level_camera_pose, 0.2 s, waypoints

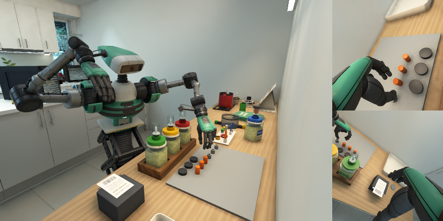R -259 125 672, -1 100 -1, 80 0 -60, 96, tips 15 -12 123, 21 106 124, 4 106 125, -13 107 122, -28 104 102. L 180 388 755, 1 100 1, -28 -1 96, 34, tips 15 -22 125, 23 -71 125, 6 -71 125, -10 -40 66, -21 -39 60. Base. Camera 491, 0 27 96, 100 1 0
R435531418499600499580500440096t500500500i500500500m500500500r500500500l500500500 L545597439501600501472499596034t500500500i500500500m500500500r500500500l500500500 B500500500

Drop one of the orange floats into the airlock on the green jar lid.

L547603435501600500468500595034i501500500l500501500
